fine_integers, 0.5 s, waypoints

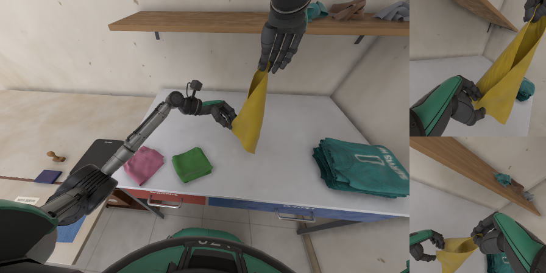R 494 -108 1197, 2 0 -100, 91 -42 1, 0, tips 17 49 121, 25 54 125, 4 54 126, -12 48 121, -27 50 110. L 488 -53 995, -38 -73 -56, -89 46 0, 23, tips 15 -28 124, 21 -66 125, 4 -66 125, -13 -67 122, -28 -69 110. Base. Head 6 46. Camera 110 8 1353, 64 7 -76, 10 -99 -1
49419,-10821,119670,26400,16921,225,0,1668,4910,12094,2497,5364,12540,419,5449,12583,-1237,4845,12147,-2742,5027,10953,48787,-5274,99450,11626,-19105,6164,2335,1490,-2772,12396,2103,-6627,12515,395,-6587,12518,-1262,-6697,12160,-2760,-6935,10952,0,0,0,1010,7987

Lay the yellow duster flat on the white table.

49482,-10855,119706,26404,16911,219,0,1874,6850,11037,1977,3843,11840,489,4554,12141,-1236,4923,12146,-2743,5114,10952,47975,-5963,98513,11633,-19106,6169,2359,1497,-2734,12404,2100,-6634,12514,401,-6528,12519,-1266,-6758,12165,-2703,-7072,10950,-10,-21,1,1008,7985
